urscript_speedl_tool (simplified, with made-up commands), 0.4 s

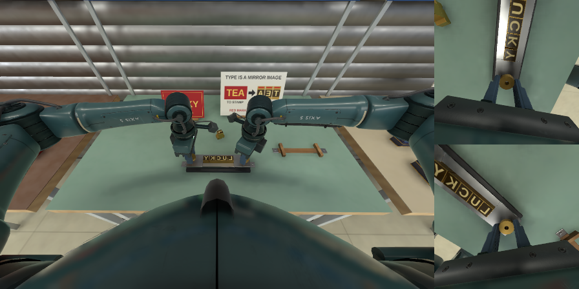R 103 436 297, -1 100 0, 57 1 82, 29. L -94 430 298, 1 100 0, -10 0 -100, 29. Base. Head 0 51. Camera 487, 0 77 63, 100 0 0

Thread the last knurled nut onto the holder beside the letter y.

right: speedl(in_tool([0.000, 0.000, 0.000, 0.00, 0.00, 0.00]), a=5)
right: rq_move(254)
left: speedl(in_tool([0.000, 0.000, 0.017, 0.00, 0.00, 0.00]), a=5)
left: rq_move(255)
set_base([0.000, 0.000, 0.000])
set_head([0.00, 0.00])
